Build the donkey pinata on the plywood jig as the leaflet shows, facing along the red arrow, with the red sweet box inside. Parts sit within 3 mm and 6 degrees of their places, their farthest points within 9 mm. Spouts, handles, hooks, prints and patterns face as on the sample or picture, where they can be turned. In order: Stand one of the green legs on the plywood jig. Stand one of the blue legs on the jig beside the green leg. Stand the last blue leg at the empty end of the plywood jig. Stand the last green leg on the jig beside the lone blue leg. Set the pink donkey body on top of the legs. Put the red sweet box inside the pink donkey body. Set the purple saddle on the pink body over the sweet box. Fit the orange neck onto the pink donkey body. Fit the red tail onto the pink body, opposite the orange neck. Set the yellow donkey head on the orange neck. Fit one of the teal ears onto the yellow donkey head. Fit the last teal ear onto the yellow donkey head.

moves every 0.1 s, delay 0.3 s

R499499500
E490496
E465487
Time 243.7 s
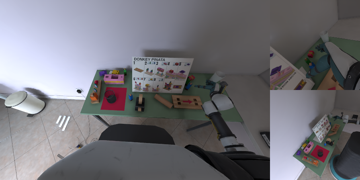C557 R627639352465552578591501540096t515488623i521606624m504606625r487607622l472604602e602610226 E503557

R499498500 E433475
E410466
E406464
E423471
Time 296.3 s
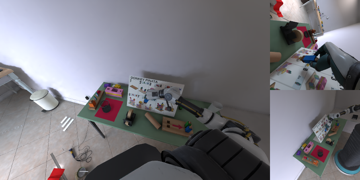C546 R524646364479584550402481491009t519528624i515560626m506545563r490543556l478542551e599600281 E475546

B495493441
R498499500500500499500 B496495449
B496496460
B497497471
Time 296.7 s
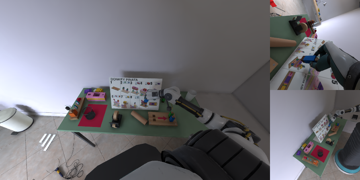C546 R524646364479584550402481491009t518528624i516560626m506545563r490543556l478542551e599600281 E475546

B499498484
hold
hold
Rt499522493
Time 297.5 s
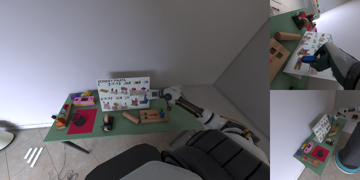C546 R525646364480584550402482491009t517528624i516560626m506545563r490543556l478542551e601601278 E475546

R500524480502499500500
R500531475503499500500
R501534474503499500500
R501532477503499500500
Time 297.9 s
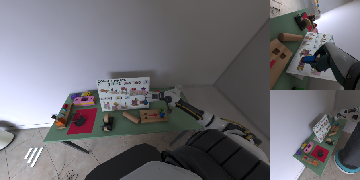C546 R525651361479584551402482490009t515528624i516560626m506545563r490543556l478542551e602601276 E475546

R500526485
R499518492
R499509497500499500500
hold
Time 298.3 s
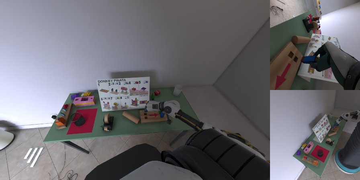C546 R526665351478581554402482488009t515528624i516560626m506545563r490543556l478542551e600607266 E475546

hold
R499499500t503522493
hold
R499500500498502501500
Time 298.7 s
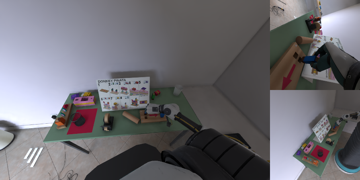C546 R526669349478581554402482487009t515528624i516560626m506545563r490543556l478542551e598610263 E475546

R499502501497503503500
R498503501
R498504500500501501500
R498504500
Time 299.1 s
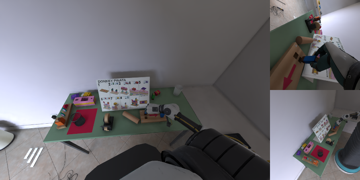C546 R526669349478582553403480489010t516528624i516560626m506545563r490543556l478542551e598610263 E475546

R499504499
R501502498
R503500497
R503499497
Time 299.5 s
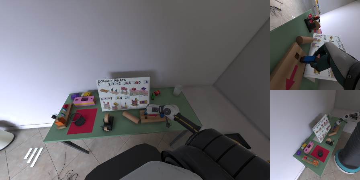C546 R526671350477582553403478491010t516528624i516560626m506545563r490543556l478542551e597612262 E475546

R503500496
R501500497499500499500
R499501500498500497500
R496501502496500496500
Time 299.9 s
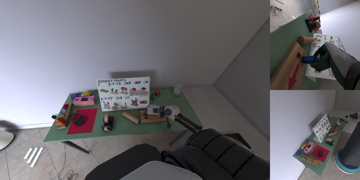C546 R527672348477582553403478491010t516528624i516560626m506545563r490543556l478542551e598610262 E475546

R495501504495500495500
R495501504495500494500
R494500505496500494500
R494500504496500494500
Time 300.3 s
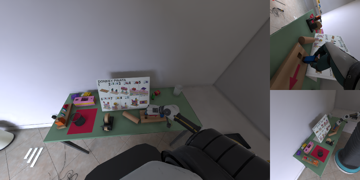C546 R527673349481585549402483492010t516528624i516560626m506545563r490543556l478542551e596613262 E475546

R494501504495500494500
R494500504495500494500
R494500505496501494500
R494501504496500495500
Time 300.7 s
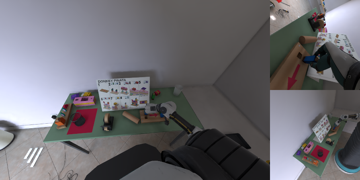C546 R525673350487589544401489492010t516528624i516560626m506545563r490543556l478542551e591617263 E475546

R495502503497500496500
R496502502498500497500
R498501501
R499501500
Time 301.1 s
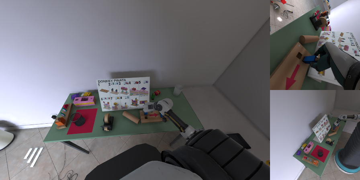C546 R523674352494592538400496493010t516528624i516560626m506545563r490543556l478542551e583623265 E475546

hold
hold
R499499500
hold
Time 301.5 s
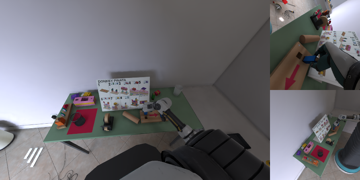C546 R523675352496593537400498493009t515528624i516560626m506545563r490543556l478542551e580624266 E475546

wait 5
R499499500
hold
Rt501511497i502487496
R499500499t499500500i500499500
Rt500498500i500502500
Rt500496500i499504500
Rt501491500i500513499m500500502r500499502l500499501
R499500500t501489500i500515499m500497504r500499504l501497503
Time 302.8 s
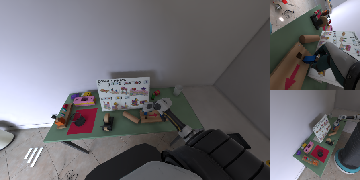C546 R523675352496593537400498493012t515526624i516561626m506545563r490543556l478542551e580624266 E475546

Rt500495500i500510499m500499507l501498505
Rt499500500i500503500m500500506r500499507
Ri500499500m500501506r500499505l500500502
Rt500502500m500500505r500499505l500500502
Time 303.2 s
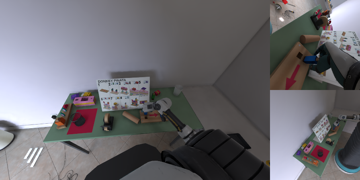C546 R523675352496593537400498493027t516517624i515575626m506543566r490541559l479540553e580625266 E475546

Rr500500502
Rl500500502
R499491500
R499479500l500500502
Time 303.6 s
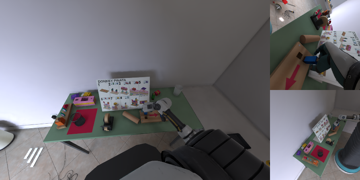C546 R523675352496593537400498493025t515519624i515575625m506543573r490540565l478539557e580625266 E475546

R505471504
R515469511500501500500l501500501
R526475520499502500500
R535486528499503500500
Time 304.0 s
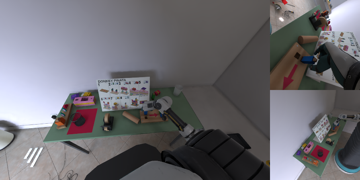C546 R524668353496593537400498493025t515519624i515575625m506543574r490540566l478539559e585621268 E475546

R539494535499503500500
R538497539499504499500
R532498543499504499500
R523500546499504499500
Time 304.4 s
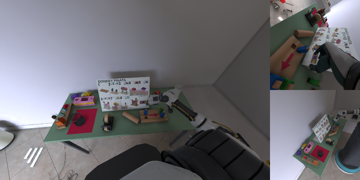C546 R536662362497593536400498496025t515519624i515575625m506543574r490540566l479539559e595610276 E475546

R512502549500504499500
R502503550500503499500
R495504545499503499500
R491503534
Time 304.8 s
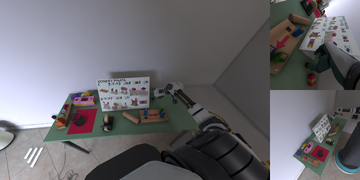C546 R548662381499594535400499502025t515519624i515575625m506543574r490540566l479539559e590608287 E475546

R492501519
R496499506
R499498499
hold
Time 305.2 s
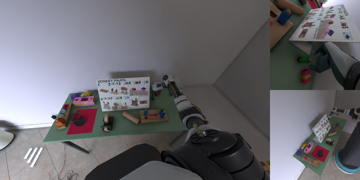C547 R547664398501594534400499505025t515519624i515575625m506543574r490540566l479539559e571610303 E475546

hold
hold
hold
hold
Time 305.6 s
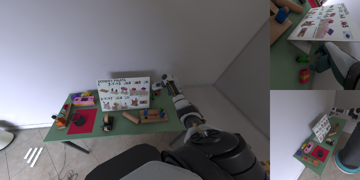C546 R547664399501594534400500505025t515519624i515575625m506543574r490540566l479539559e568610305 E475546

R499498498
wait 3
R499505498500501500500t500503500i500497500
R499514498t501510498i501490498m500500498r500500499l500500499
R499521498t500504500i500496500m500501500r500499500l500500501
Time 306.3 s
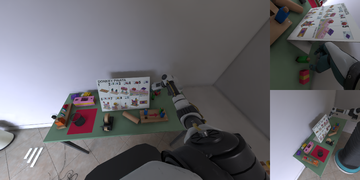C546 R547664399501594534400500505025t515519624i515575625m506543574r490540566l479539559e568610305 E475546

R500522499t501511498i501490498m500500498r500500498l500500499
R499518499t499496501i499504501m500500501r500500501l500500501
R499513499
R500506498t499493501
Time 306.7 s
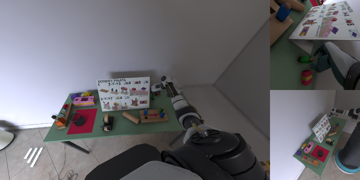C546 R546670399502594534400499506015t516525623i516568624m506543573r490540565l479539559e566611305 E475546

R500501498
hold
Rm500500502
Rt500506500i500495500
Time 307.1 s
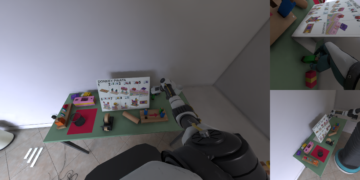C546 R547676399502594534400499506021t515522624i515572625m506543573r490540566l478539560e563611307 E475546

Rt500505500m500500501
Rt500505500i500495500
Rt500504500i500495500
Rt500504500i500495500
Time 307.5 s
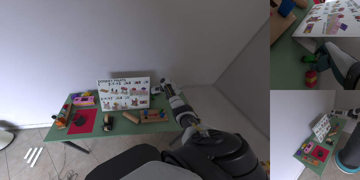C546 R547676399502594534400499506016t515525624i515569625m507543573r490540566l478539560e563611307 E475546

Rt500499500i500495500
Ri500494500
Rt500502499i500498499
Rt501512498i501491497m500500499r500500498l500500499
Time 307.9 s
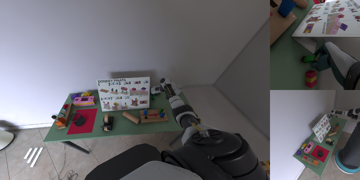C546 R547676399502594534400500506012t515527625i515564626m507543573r490540566l478539560e563611307 E475546

Rt502520495i503484494m500500497r500500497l501500497
Rt503525492i504479491m500500497
Rm500500497r500500497l501501497
Rt502520494i503480493m500500497r500500497l501500497
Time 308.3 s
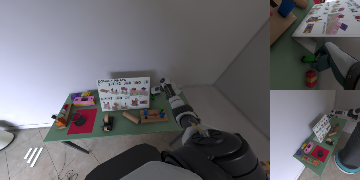C546 R547677399502594534400500506010t515528624i515562625m507543572r490540565l479539559e563611307 E475546

Rt502522493i503478492m500500497
Rm500500497r500500497l500500498
R500497497m500500497l500500498
R501487494m500500497r500501497l500500498
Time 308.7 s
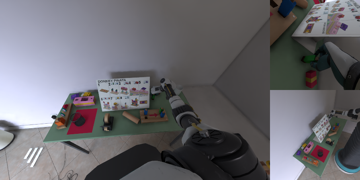C546 R547677399502594534400500506008t515529624i516562625m507543569r490540561l479540555e563611307 E475546

R502477488t503519494i503481493m500500497l500501498
R504473476501500500500t502512497i502488496m500501498r500501498
R504475465502499501500t502511497i502489496m500501498l500501499
R500481457503498503500t502514496i502487495r499501499l500501499
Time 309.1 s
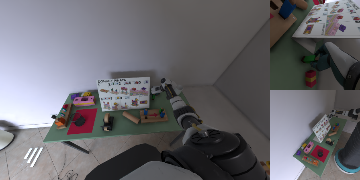C547 R547672396502594534400500506009t514529624i515561625m507544564r490541558l479540553e568612303 E475546

R494488450504497504500t502516495i503484494
R489495446504497505500t502519495i503482494r499501499l500501499
R486499446504496505500t502521494i503480493r500501499
R485502447505496505500t502523493i503478492
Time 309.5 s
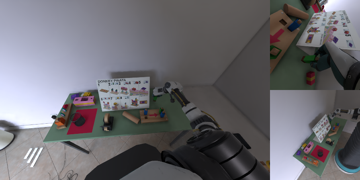C546 R548665383499593537400497504010t515528624i515562625m507545563r490541557l478541551e583612291 E475546

R485503447505496506500i504478491
R484504447504496506500r500501500
R482504448504496505500
R477502458504496505500t502516495i503485495m500501500
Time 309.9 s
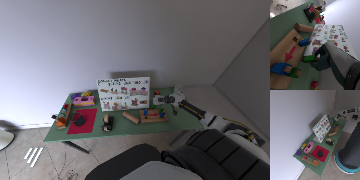C546 R541665357489589544401489498009t515529624i515562625m507545562r490542556l478542551e606596273 E475546

R471499472504497505500t501510497i502490497
R473501489503498503500
R481506503i501490497
R489508507500499501500
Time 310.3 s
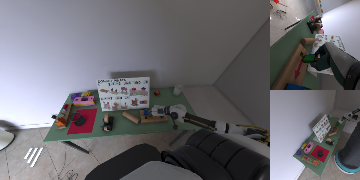C546 R533666341481585549402483492009t515529624i516562625m507545562r490543556l478542551e610591267 E475546

hold
R498500501
hold
hold
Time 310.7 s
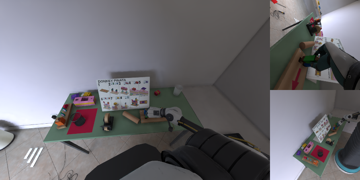C546 R527669341478584550402480490010t515528624i516562625m507545562r490543556l478542551e603605259 E475546

R498500500
R498503501
R498505501500499500500
R498504501
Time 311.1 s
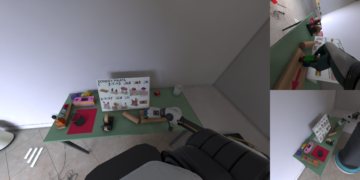C546 R526669341478584550402480490010t515528624i516562625m507545562r490543556l478542551e603605259 E475546

R499504501
R501503499
R502501497
R503499496
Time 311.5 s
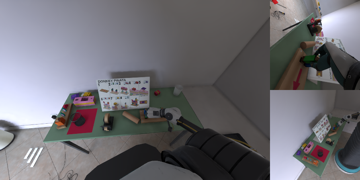C546 R526671341478584550403480489010t515528624i516562625m507545562r490543556l478542551e601607259 E475546

R503499496
R502500497500500499500
R499501499498500498500
R496501502497500496500
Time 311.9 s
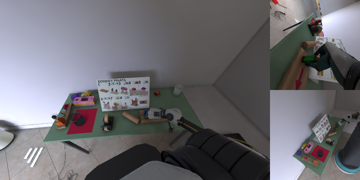C546 R528672340478584550403480489010t515528624i516562625m507545562r490543556l478542551e602606259 E475546

R495501504496500495500
R494500505496500494500
R494500505495500494500
R494500504495501494500
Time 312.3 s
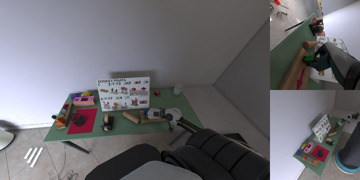C546 R528673340480586547402483490010t515528624i516562625m507545562r490543556l478542551e601607258 E475546

R494501504496501494500
R494500504496500494500
R494500504496500495500
R494501504496500495500
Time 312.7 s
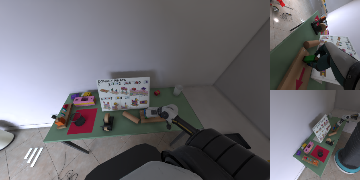C546 R526673341488590541401491491010t515528624i516562625m507545562r490543556l478542551e595614259 E475546

R494502504496500496500
R496502503497500497500
R498502501
hold
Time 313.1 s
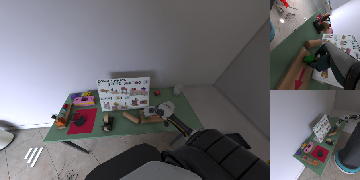C546 R524675343495594535400498492010t515528624i516562625m507545562r490543556l478542551e585622261 E475546

Rt502513497i502489497
Rt502515496i502487496
Rt502517495i502484495
hold
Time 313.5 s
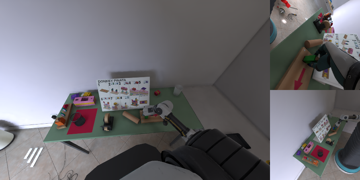C546 R524675343497594534400499492010t515528624i516562625m507545562r490543556l478542551e584623261 E475546

Rt501508498i501493498
Rt500499500i500501500
Rt500497500i500503500
Rt500495500i500505500
Rt500487500i500514500m500500502r500499502l500499501
Rt500477500i500524500m500498507r500500504l501498505
Rt500479500i500524500m500498508r500499504l500498504
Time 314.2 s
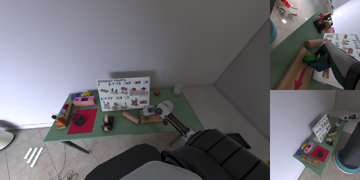C546 R524675343497594534400499492013t515526624i515564626m507545562r490543556l478542551e584623261 E475546

Rm499499508r500498506l501498504
Rm499500502r500498505l500499505
Ri500501500m499500503r500500503
Rm500500504r500500502
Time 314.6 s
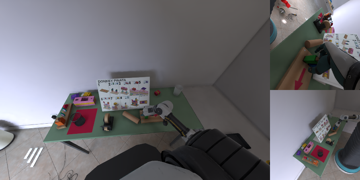C546 R524675343496594534400499492047t515504624i515590626m507543569r490542560l478540555e584623261 E475546

Rr500500502l501500501
Rm500501505
R499500500
R499491500m500501504
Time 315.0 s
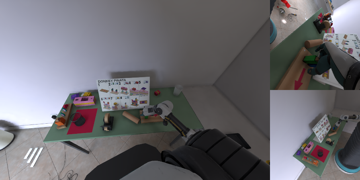C546 R524675343496594534400499492051t515501624i515592626m506543572r490541565l478539559e584623261 E475546

R499478500m500501504
R502470501500503500500m501500500
R507470501501507500500m500500498
R509478500501512500500
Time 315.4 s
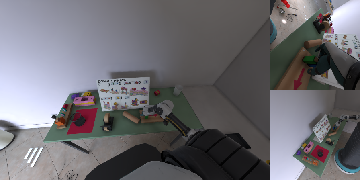C546 R524672343496594534400499492052t515501624i515592626m506544576r490541566l479539560e585622261 E475546

R510487500501516500500
R510493500501519500500
R509495500502519499500
R508496500502519499500
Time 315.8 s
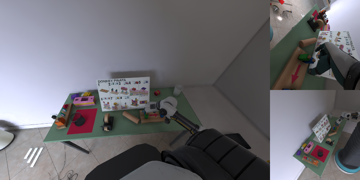C546 R527662343501594535400499505052t515501624i515592626m506544575r490541566l479539560e595613263 E475546

R509497501502519499500
R509497501501519499500
R508496501501519499500
R508496501501519499500
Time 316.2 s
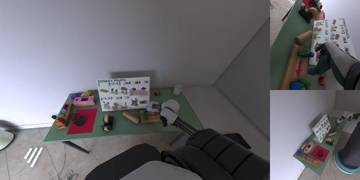C546 R533660344513593535407499536052t515501624i515592626m506544575r490541566l479539560e595614255 E475546

R508497501501519499500
R507497501501519499500
R507497501501519498500
R508497502501519498500
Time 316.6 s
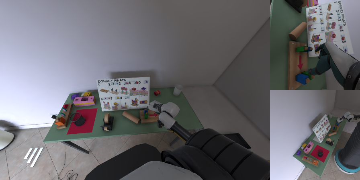C546 R537659344523592531420499560052t515501624i515592626m506544575r490541566l479539560e589620249 E475546

R508497502501518498500
R508497502501518498500
R508497502501519498500
R509497501501519499500
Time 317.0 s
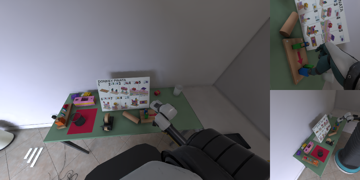C546 R542658344532591525440500580052t515501624i515592626m506544575r490541566l479539560e579626245 E475546

R509497501501519499500
R509497502500519498500
R510496503500519498500
R511496502500518498500
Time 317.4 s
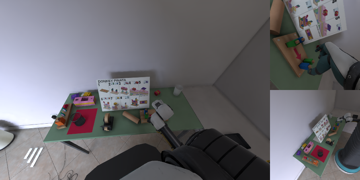C546 R546657344539591517461499592052t515501624i515592626m506544575r490541566l479539560e571630245 E475546

R511496502500518498500
R509496502500515498500
R507497501500512498500
R504498500500507499500
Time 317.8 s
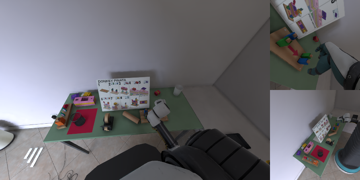C546 R551656345543590506488500599052t515501624i515592626m506544575r490541566l479539560e564633247 E475546

hold
hold
R499499500
hold
